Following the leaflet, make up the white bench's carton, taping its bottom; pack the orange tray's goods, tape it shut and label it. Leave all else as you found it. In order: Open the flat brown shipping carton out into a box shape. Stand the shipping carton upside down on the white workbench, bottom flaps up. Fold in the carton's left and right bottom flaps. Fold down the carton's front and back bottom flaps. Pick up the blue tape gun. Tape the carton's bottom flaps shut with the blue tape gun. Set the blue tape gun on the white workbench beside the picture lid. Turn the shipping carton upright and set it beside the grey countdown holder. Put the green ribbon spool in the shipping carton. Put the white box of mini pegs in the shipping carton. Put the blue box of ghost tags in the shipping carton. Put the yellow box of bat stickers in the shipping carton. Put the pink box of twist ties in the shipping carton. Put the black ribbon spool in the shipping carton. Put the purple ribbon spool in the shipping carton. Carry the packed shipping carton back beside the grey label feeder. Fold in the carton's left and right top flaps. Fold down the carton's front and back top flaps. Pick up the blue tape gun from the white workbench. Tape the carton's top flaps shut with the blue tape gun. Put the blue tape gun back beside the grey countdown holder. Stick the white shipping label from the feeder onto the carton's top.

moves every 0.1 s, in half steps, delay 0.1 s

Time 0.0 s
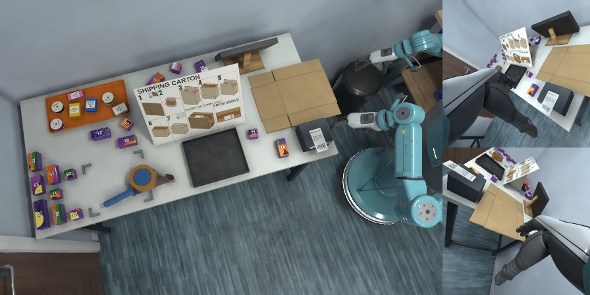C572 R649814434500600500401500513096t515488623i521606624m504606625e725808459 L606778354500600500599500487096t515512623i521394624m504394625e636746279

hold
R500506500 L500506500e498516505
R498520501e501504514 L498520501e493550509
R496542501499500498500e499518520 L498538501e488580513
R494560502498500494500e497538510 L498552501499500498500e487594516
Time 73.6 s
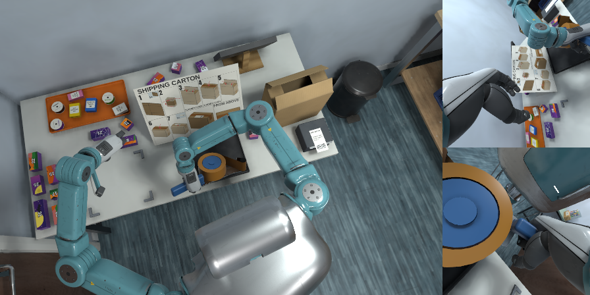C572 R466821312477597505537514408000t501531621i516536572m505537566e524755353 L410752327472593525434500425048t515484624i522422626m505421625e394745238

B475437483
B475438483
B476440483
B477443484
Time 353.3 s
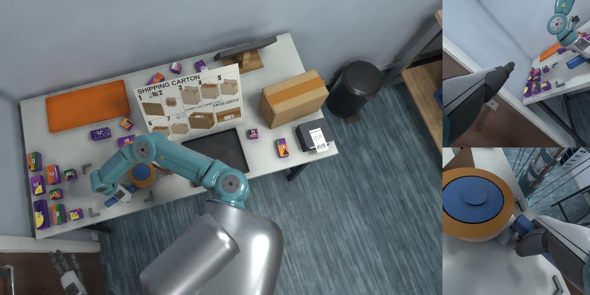C572 R388852309472590533562543435000t515564603i521540573m505535568e436757328 L368805230472591529564540434030t555396574i526357597m504346602e412761128

R504498498493502493500t500499500i500501500m500501500
R507492495485504486500t500498500i500502501m500501501
R510490495481504485500t500498500
R510490493481504485500t499499500i500502500m500502501
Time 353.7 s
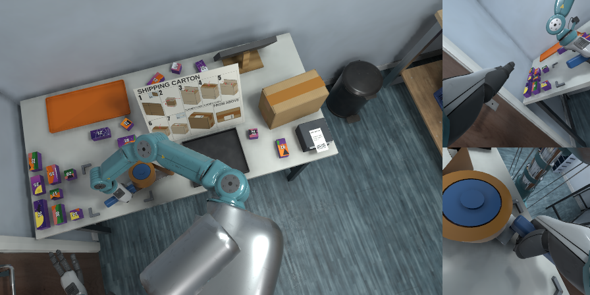C572 R389852308478594527563535430000t516560604i521540575m505536569e436758329 L368805230472591529564540434030t555396574i526357597m504346602e412761128

R510490493482506484500t499485510i500504519m500507524
R510490493482506484500t498465518i499519542m500522543
R510492493481504485500t499452517i499537546m499549552
R510492495481504485500t499468510i500547530m499536532
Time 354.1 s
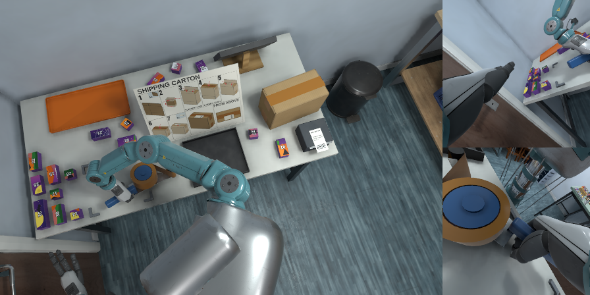C572 R391850306489598514563518424000t514540618i521548606m505546601e437762328 L368805230472591529564540434030t555396574i526357597m504346602e412761128

R510492495481504485500t501485503i501542509m499520511
R508492494481504485500t501496501i501527500m500505502
Rt501498501i500498501m500503502
Ri500486501m500504502
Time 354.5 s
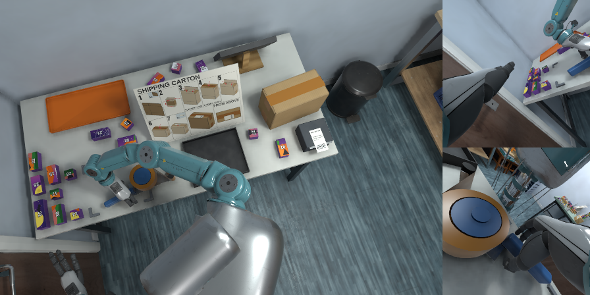C572 R394848305499600500562501422056t515516624i521597624m504577623e437766325 L368805230472591529564540434030t555396574i526357597m504346602e412761128

R501500501500500500500i500484501
R501498501t500499500i500492500
R500482500
R500460500
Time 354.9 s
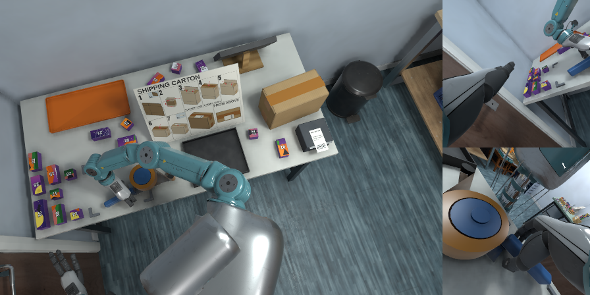C572 R394848305500600500562500422051t515514624i521581625m504579625e437767325 L368805230472591529563540434030t555396574i526357597m504346602e412761128

R499436501m500501501
R500426500
R500448500
hold
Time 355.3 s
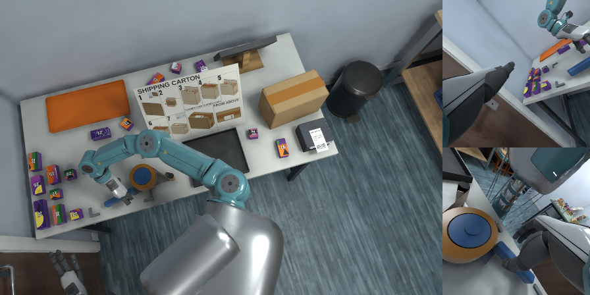C572 R394835305499600500562501422052t515514624i521580625m504581626e438758331 L368805230472591529563540434030t555396574i526357597m504346602e412761128

hold
hold
hold
hold
R513480512507492510500t500505500i500495500m500494500
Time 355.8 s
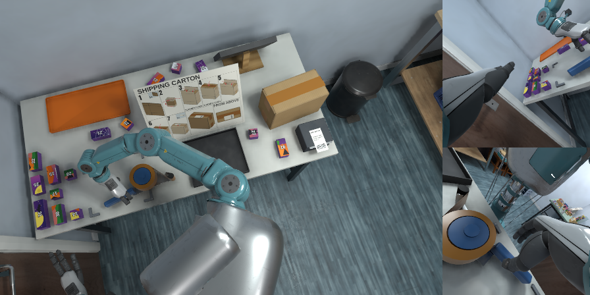C572 R394834305500600500562500421052t515514624i521580625m504581626e438757332 L368805230472591529564540434030t555396574i526357597m504346602e412761128

R526458522515484522500
R532450521517480529500i500495500m500494500e545420566
R534458510517482529500t500504500i500495500m500495500
R534464496517484529500t500504500i500495500
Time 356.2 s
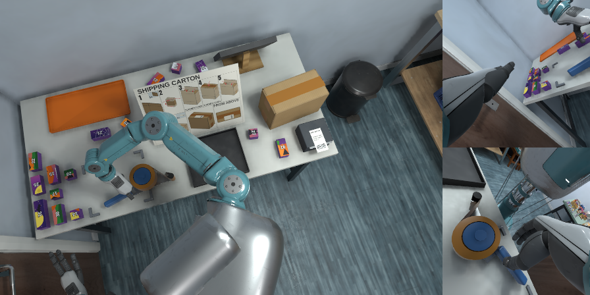C572 R398826309483598509569519430042t515518624i521575625m504574626e444746342 L369805230472591529563540434030t555396574i526357597m504346602e412761128

R533468485518486530500t500504500
R533470470520488529500t500504499i500497499m500498499
R534474455521490530500t501513497i500492498m500495498
R533478435521496530500t500501500i500500501m500499500
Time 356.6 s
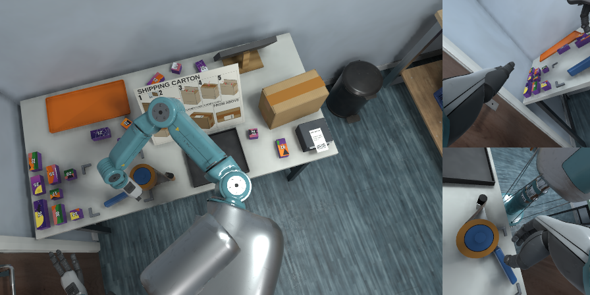C572 R404819305460589520568544441033t515523624i521570625m504571625e451734349 L368805230472591529563540434030t555396574i526357597m504346602e412761128

R531478420522500529500i500502501
R525478406524506527500m500502501
R520476396524512525500
R510470392525516520500m500501500e430484381
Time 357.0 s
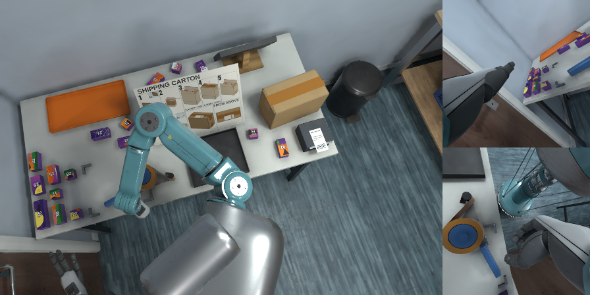C572 R410814288442574535555567450032t515524624i521571626m504570625e444723339 L368805230472591529564540434030t555396574i526357597m504346602e412761128

R503464391526520516500e434516379
R494454394526524510500e447522378
R489450406523526508500e463516384
R494466442514518502500
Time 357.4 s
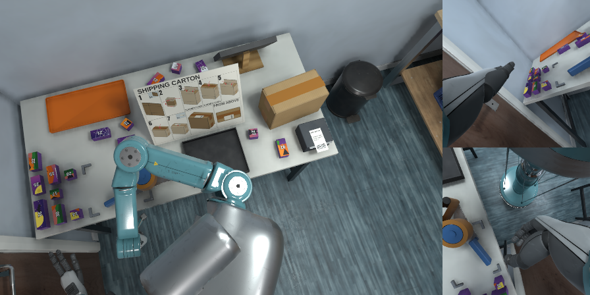C572 R410804266442559557540581457033t515523624i521571626m504571625e431723313 L368805230472591529564540434030t555396574i526357597m504346602e412761128

R498488479
R500500500
hold
hold
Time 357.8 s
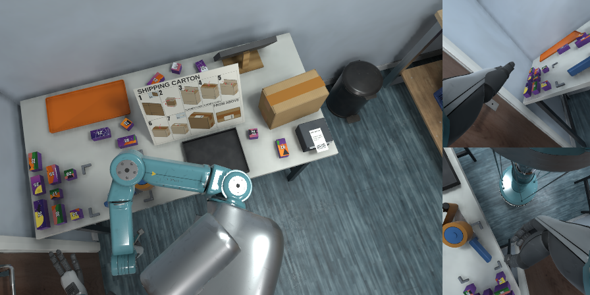C572 R409802261445556562537583458033t515523624i521571626m504571625e429724303 L368805230472591529563540434030t555396574i526357597m504346602e412761128

B497498499
B493494497
B488489494
B483485491
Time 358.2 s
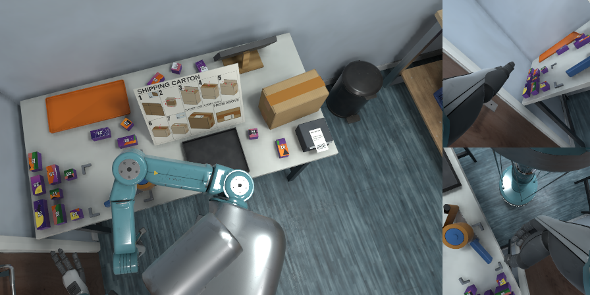C572 R412802263446556562537583458033t515523624i521571626m504571625e431724304 L371805231472591529563540434030t555396574i526357597m504346602e414761129

B478481489
B473477488
B469473486
B465470483
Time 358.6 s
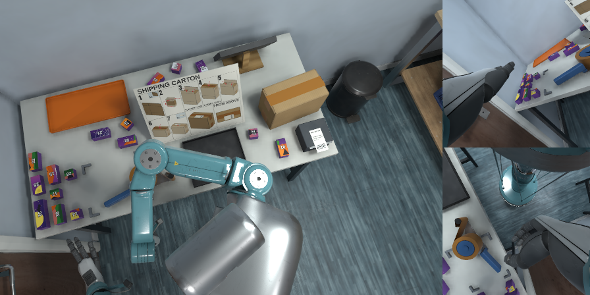C572 R426802271448556564536583457033t515523624i521571626m504571625e444724311 L383805241473591530561540432030t555396574i526357597m504346602e422761137

B461467481
B458464480
B455462479
B453460478
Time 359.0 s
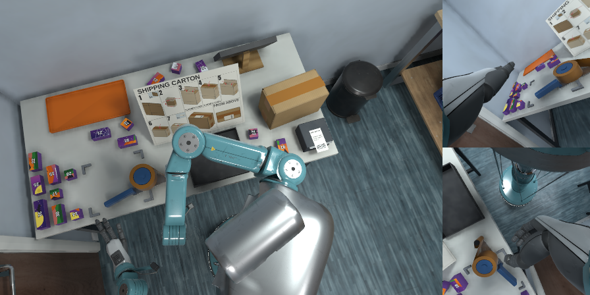C572 R450802285452556567533583455033t515523624i521571626m504571625e470724323 L406805257475591532557540428030t555396574i526357597m504346602e437761150

B450458477
B448456476
B447455475
B446455474
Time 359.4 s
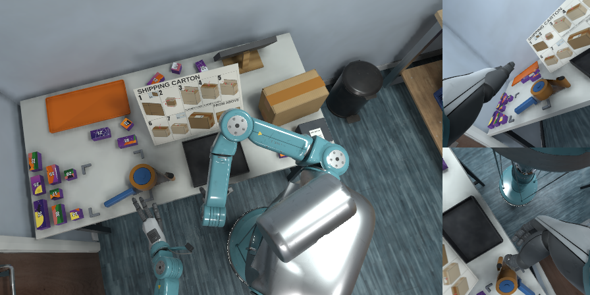C572 R481802299457556570530583452033t515523624i521571626m504571625e503724336 L435805275478591534551540424030t555396574i526357597m504346602e458761166

B446455474
B446455474
B447455475
B448455475
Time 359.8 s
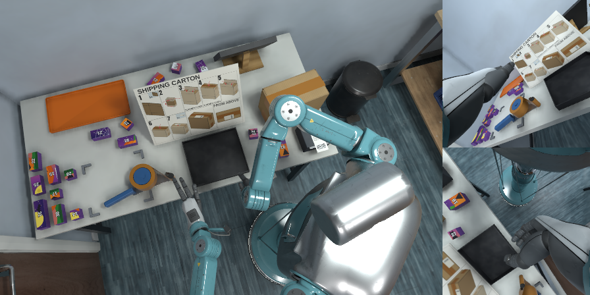C572 R516802312462556574526583450033t515523624i521571626m504571625e541724347 L468805292480591535545540420030t555396574i526357597m504346602e482761181

B449457476
B451459477
B453461478
B456463479
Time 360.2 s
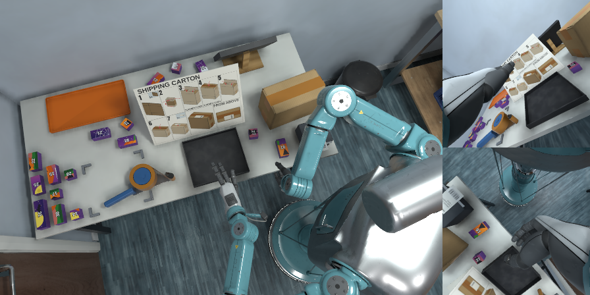C572 R549802322468556576522583448033t515523624i521571626m504571625e577724355 L500805305483591537539540417030t555396574i526357597m504346602e506761194

B460465481
B464468483
B467472484
B471476486
